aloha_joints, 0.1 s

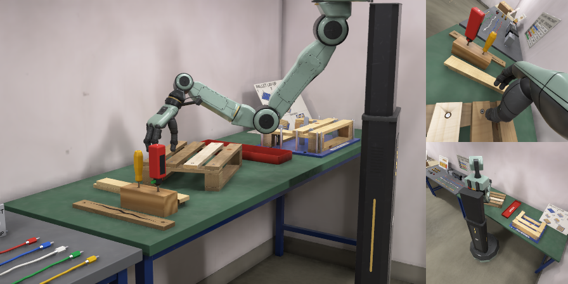R joints -18 29 91 26 -93 -39, 633 286 998, -1 -1 -100, 43 90 -2, 67, tips 19 13 149, 30 99 150, 9 99 150, -13 48 79. Torso joints 714. Base. Camera -290 2297 1496, 33 -92 -21, -94 -34 0
[-0.314, 0.512, 1.580, 0.446, -1.624, -0.672, 0.58, 0.019, 0.013, 0.149, 0.030, 0.099, 0.150, 0.009, 0.099, 0.150, -0.013, 0.048, 0.079, 0.714, 0.000, 0.000, 0.000]

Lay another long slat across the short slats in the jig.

[-0.390, 0.614, 1.383, 0.458, -1.523, -0.724, 0.58, 0.019, 0.012, 0.149, 0.030, 0.099, 0.150, 0.009, 0.099, 0.150, -0.013, 0.049, 0.079, 0.714, 0.000, 0.000, 0.000]
